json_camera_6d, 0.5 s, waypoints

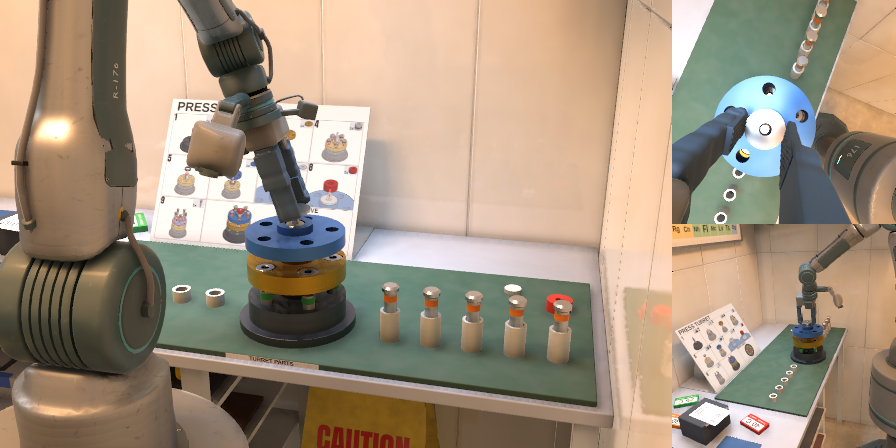R -67 -18 1120, 31 92 26, -19 32 -93, 46. Base. Camera 556, -1 -94 -34
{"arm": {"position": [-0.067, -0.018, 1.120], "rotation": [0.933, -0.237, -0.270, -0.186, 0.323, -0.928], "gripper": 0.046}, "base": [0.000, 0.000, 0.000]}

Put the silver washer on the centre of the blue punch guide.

{"arm": {"position": [-0.067, -0.009, 1.123], "rotation": [0.935, -0.234, -0.267, -0.186, 0.317, -0.930], "gripper": 0.036}, "base": [0.000, 0.000, 0.000]}
